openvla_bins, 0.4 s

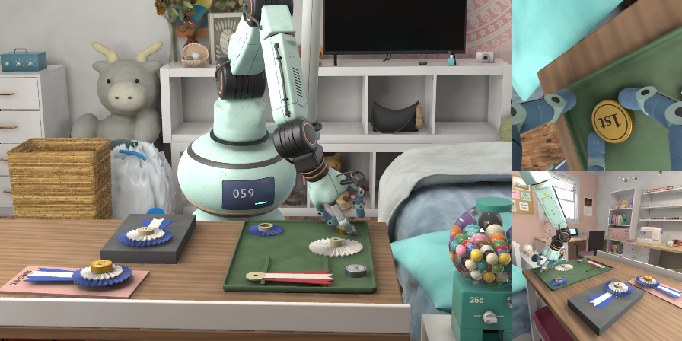R 215 117 1944, 52 74 44, -73 64 -21, 47, tips 0 -31 147, 28 16 147, -28 15 147. Camera 599, -2 -97 -23

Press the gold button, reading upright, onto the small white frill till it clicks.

115 92 116 128 123 127 82 128 128 128 128 128 128 129 128 127
